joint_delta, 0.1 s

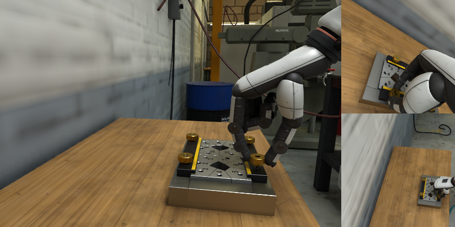R joints -35 -20 140 -58 50 67, 437 151 80, 2 -1 -100, 96 -27 2, 7, tips 23 47 177, 23 87 178, 10 64 89, -14 61 80, -31 59 73. Torso joints 455. Base. Camera 520 618 243, 16 -97 -20, -99 -16 1

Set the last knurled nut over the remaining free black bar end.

R501501503497495506493t503528490i504473490m500500500r500500500l501500500 B500500500
